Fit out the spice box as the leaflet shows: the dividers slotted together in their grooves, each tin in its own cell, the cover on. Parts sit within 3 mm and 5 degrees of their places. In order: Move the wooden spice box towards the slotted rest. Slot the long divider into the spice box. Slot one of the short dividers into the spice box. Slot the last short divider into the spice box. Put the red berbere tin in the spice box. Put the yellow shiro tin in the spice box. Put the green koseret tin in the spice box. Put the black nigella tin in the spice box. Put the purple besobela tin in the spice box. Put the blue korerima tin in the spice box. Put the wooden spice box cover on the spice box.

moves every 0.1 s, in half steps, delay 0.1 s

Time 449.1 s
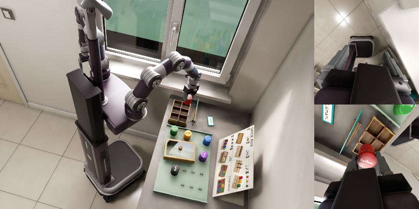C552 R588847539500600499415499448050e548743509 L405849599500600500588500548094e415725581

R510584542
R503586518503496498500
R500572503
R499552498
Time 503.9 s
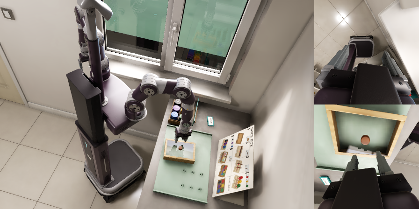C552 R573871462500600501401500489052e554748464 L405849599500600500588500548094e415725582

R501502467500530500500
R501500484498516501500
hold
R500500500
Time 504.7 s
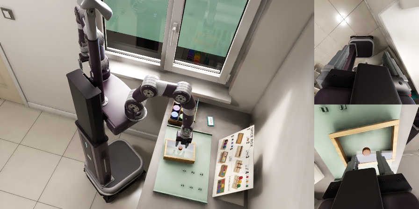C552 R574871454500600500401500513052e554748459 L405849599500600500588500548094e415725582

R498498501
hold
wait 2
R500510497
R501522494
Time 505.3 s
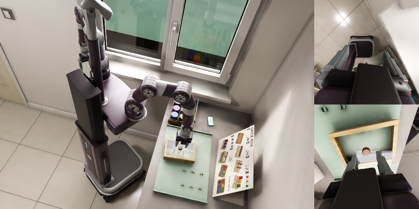C552 R573871454500600500401500513052e554748459 L405849599500600500588500548094e415725582

R499532496
R500536497
R499532498
R499524498
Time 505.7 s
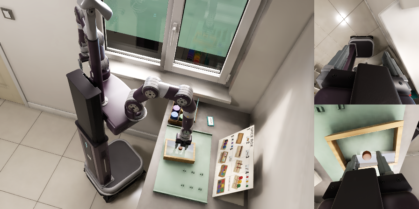C552 R574878454499600500401499514052e556754458 L405849599500600500588500548094e415725582

R497514500
R498504501
hold
R500498500499500498460
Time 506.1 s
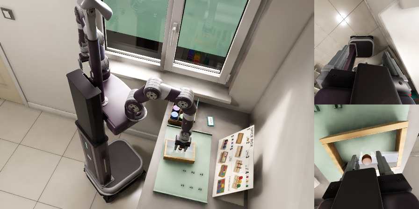C552 R574881453499600500401499514052e558757457 L405849599500600500588500548094e415725582

R500498500500500500460
R500498500500500500460
hold
hold
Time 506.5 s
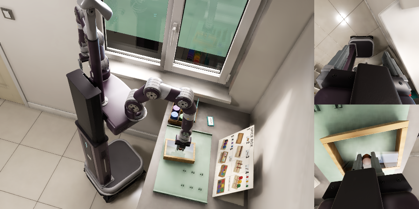C552 R574881453500600500401500514025e558757457 L405849599500600500588500548094e415725582

hold
R500480500
R500460500
R500430500
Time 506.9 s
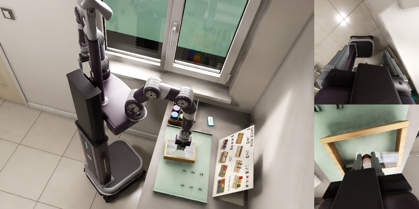C552 R574879453500600500401500514025e557756457 L405849599500600500588500548094e415725582

R500408503500498500500
R501398516500490500500
R503402539501480502500
R507432576501462502500
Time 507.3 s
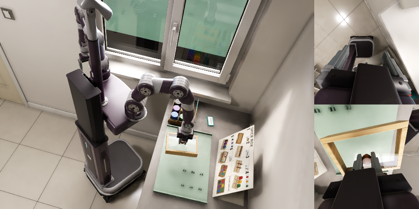C552 R574860456501600500400501509025e549741460 L405849599500600500588500548094e415725582

R510466608501446502500
R512488626501436502500
R510496630503434500500
R510500630503434500500
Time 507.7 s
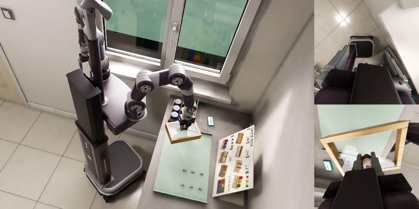C552 R576853479500600499405500469025e545734475 L405849599500600500588500548094e415725582

R510500630503434500500
R511500631503434500500
R511500631503434500500
R510500630503434500500
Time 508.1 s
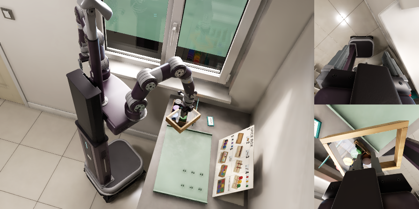C552 R578853506500600499430499428025e546736491 L405849599500600500588500548094e415725582

R511504627503436500500
R509520611503444500500
R506540586503456500500
R502548548503474500500
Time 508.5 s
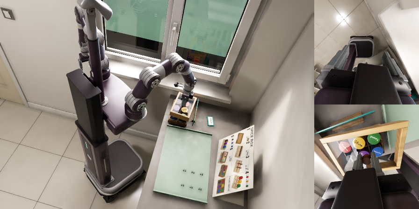C552 R581856531500600499467499406025e546743506 L405849599500600500588500548094e415725582

R500542517
R498524501
hold
hold
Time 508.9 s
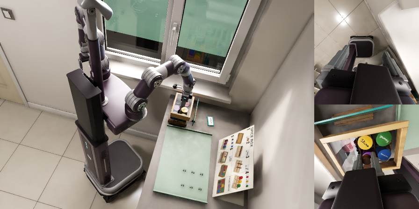C552 R581863536500600500474500403025e549750511 L405849599500600500588500548094e415725582

hold
R499498498
R494500499
R490502500
R490502500499500498500
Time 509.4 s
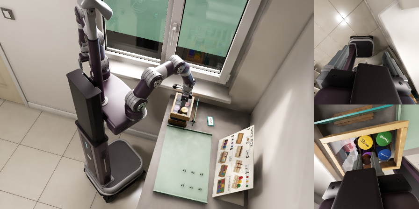C552 R580863536500600500474500403025e549750511 L405849599500600500588500548094e415725582

R490502500
R494504499
R496508498
R498508497
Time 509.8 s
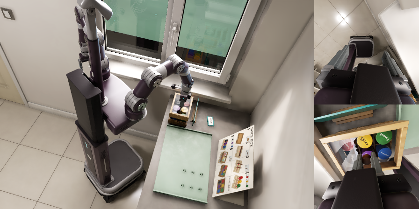C552 R579865536500600499474499403025e548751512 L405849599500600500588500548094e415725582

R499508498
R500508497
R500510497
R499510498
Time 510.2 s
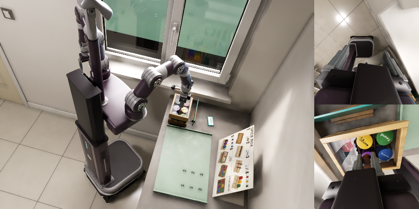C552 R579867536500600499474499403025e549753513 L405849599500600500588500548094e415725582

R499508498
R499508498
R499508498
R499508498
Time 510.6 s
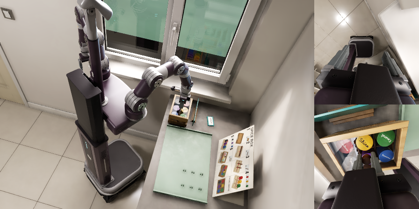C552 R579869536500600499474499403025e549754513 L405849599500600500588500548094e415725582

R500508497
R500510497
R499508498
R498508497
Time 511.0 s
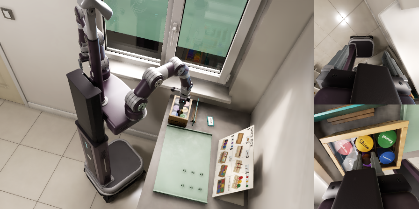C552 R579872536500600499474499403025e550756514 L405849599500600500588500548094e415725582

R498508497
R499510498
R499508498
R499498498
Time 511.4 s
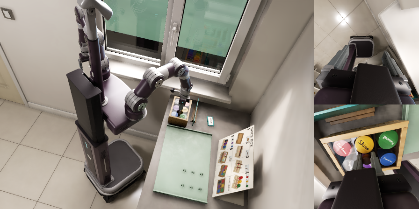C552 R579874536500600499474500403025e550758514 L405849599500600500588500548094e415725582

hold
hold
hold
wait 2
R499498498500500500513
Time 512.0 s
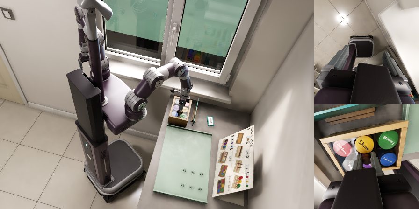C552 R579874536500600499474500403025e550758514 L405849599500600500588500548094e415725582

hold
hold
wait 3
R499498496
hold
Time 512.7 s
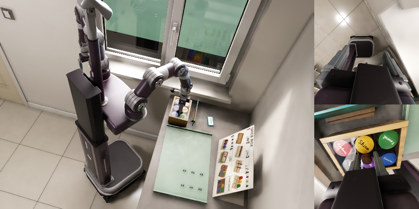C552 R579874536500600499474499403038e550758514 L405849599500600500588500548094e415725582

hold
R500496497500500500527
R500484497
R499466498
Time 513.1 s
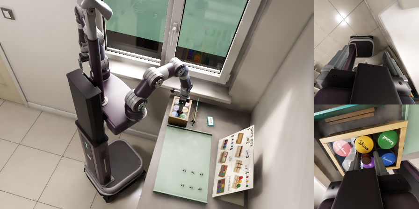C552 R579874536500600499474499403052e550758514 L405849599500600500588500548094e415725582

R495442496
R488422489500500500529
R464422469
R438434450
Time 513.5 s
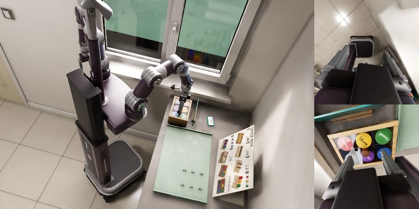C552 R578863535501600500474500403093e547749511 L405849599500600500588500548094e415725582

R427456441500500503500
R428472443
R443484454500500503500
R464492469
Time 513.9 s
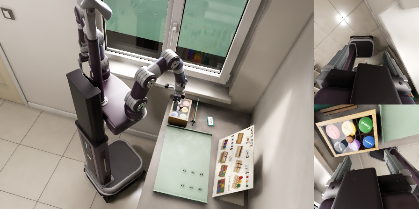C552 R564853525501600500474500403094e537735504 L405849599500600500588500548094e415725582

R481496484
hold
hold
hold
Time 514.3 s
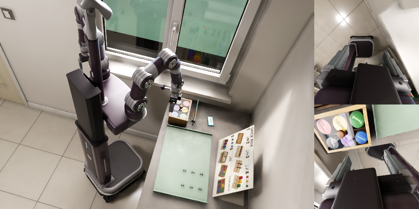C552 R559851521500600500474500403094e535733502 L405849599500600500588500548094e415725582

hold
hold
hold
hold
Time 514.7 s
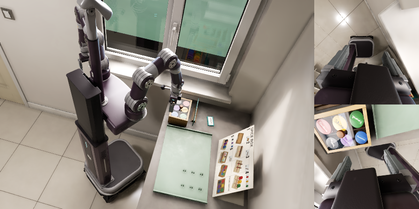C552 R559851521500600500474500403094e535733502 L405849599500600500588500548094e415725582

hold
hold
hold
hold
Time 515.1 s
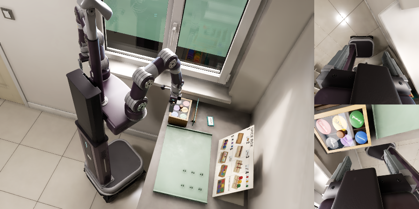C552 R559851521500600500474500403094e535733502 L405849599500600500588500548094e415725582

done
